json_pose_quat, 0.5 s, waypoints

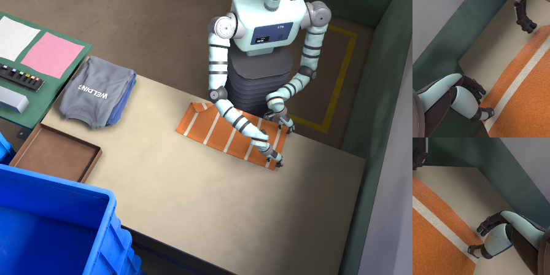R 581 -75 828, 0 0 -100, 60 80 0, 31, tips 13 17 105, 18 61 105, 3 61 105. L 419 34 829, 0 0 -100, -68 -74 0, 31, tips 12 -18 104, 18 -61 106, 3 -61 106. Base. Camera 1325 -672 2671, -45 15 -88, 22 97 5
{"right": {"position": [0.581, -0.075, 0.828], "rotation": [0.001, -0.316, -0.949, -0.002], "gripper": 0.031, "thumb": [0.013, 0.017, 0.105], "index": [0.018, 0.061, 0.105], "middle": [0.003, 0.061, 0.105]}, "left": {"position": [0.419, 0.034, 0.829], "rotation": [0.000, -0.932, 0.364, -0.002], "gripper": 0.031, "thumb": [0.012, -0.018, 0.104], "index": [0.018, -0.061, 0.106], "middle": [0.003, -0.061, 0.106]}, "base": [0.000, 0.000, 0.000]}

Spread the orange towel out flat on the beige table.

{"right": {"position": [0.579, -0.076, 0.819], "index": [0.018, 0.061, 0.106]}, "left": {"position": [0.417, 0.033, 0.820], "rotation": [0.001, -0.930, 0.367, -0.001], "thumb": [0.012, -0.017, 0.104]}, "base": [0.000, 0.000, 0.001]}
